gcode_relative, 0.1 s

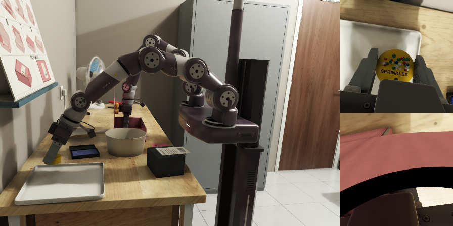R 397 -355 887, 7 0 -100, 0 -100 0, 13. L 681 211 924, 46 1 -89, 0 -100 -1, 55. Base. Camera 478 1144 1281, -21 -96 -20, -98 21 6

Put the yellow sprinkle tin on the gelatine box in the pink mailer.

T1 G91 G1 X0.0 Y0.0 Z0.0 A0.0 B0.0 C0.0 S0.0
T2 G91 G1 X-19.5 Y-14.5 Z15.8 A-0.1 B0.4 C0.1 S51.1
